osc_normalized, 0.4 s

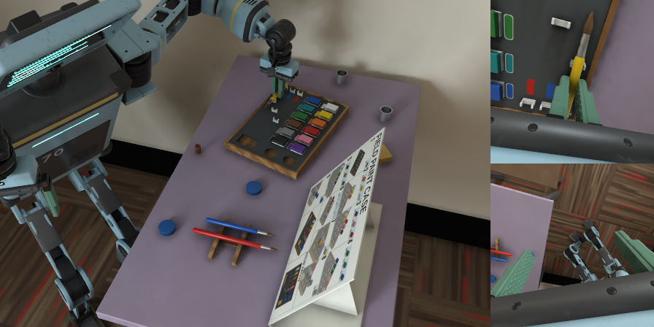R 404 -201 325, 0 0 -100, -52 -85 0, 110. L 218 662 39, 1 -1 -100, -97 -26 -1, 10. Base. Camera 1124 -297 1060, -52 47 -71, 68 74 -1

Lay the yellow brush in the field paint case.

[0.000, 0.000, 0.000, 0.000, 0.000, 0.000, -1.00, 0.002, -0.002, -0.010, -0.010, 0.009, 0.000, 0.54, 0.000, 0.000, 0.000]
